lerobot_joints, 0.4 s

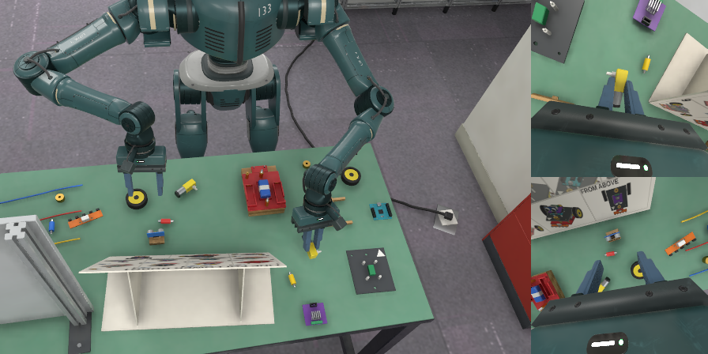R joints 64 64 -66 122 -116 87 60, 445 -273 156, 32 -3 -95, -10 -100 0, 61. L joints 64 25 -70 76 -130 76 57, 609 136 72, 37 -3 -93, 15 -99 9, 18. Torso joints 450. Base. Camera 1108 -184 1194, -53 17 -83, 17 98 9
{"right_j1.pos": 63.7, "right_j2.pos": 64.0, "right_j3.pos": -65.8, "right_j4.pos": 121.7, "right_j5.pos": -115.7, "right_j6.pos": 86.7, "right_j7.pos": 59.8, "right_grip.pos": 55, "left_j1.pos": 63.7, "left_j2.pos": 25.4, "left_j3.pos": -69.9, "left_j4.pos": 76.3, "left_j5.pos": -129.8, "left_j6.pos": 75.8, "left_j7.pos": 57.3, "left_grip.pos": 16, "t1.pos": 450.5, "forward.pos": 0.0, "left.pos": 0.0, "turn_left.pos": 0.0}

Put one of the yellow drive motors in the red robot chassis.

{"right_j1.pos": 63.7, "right_j2.pos": 64.0, "right_j3.pos": -65.8, "right_j4.pos": 121.7, "right_j5.pos": -115.7, "right_j6.pos": 86.8, "right_j7.pos": 59.9, "right_grip.pos": 55, "left_j1.pos": 59.6, "left_j2.pos": 34.7, "left_j3.pos": -70.2, "left_j4.pos": 108.1, "left_j5.pos": -129.7, "left_j6.pos": 86.9, "left_j7.pos": 70.0, "left_grip.pos": 0, "t1.pos": 450.4, "forward.pos": -0.2, "left.pos": -0.3, "turn_left.pos": 0.0}
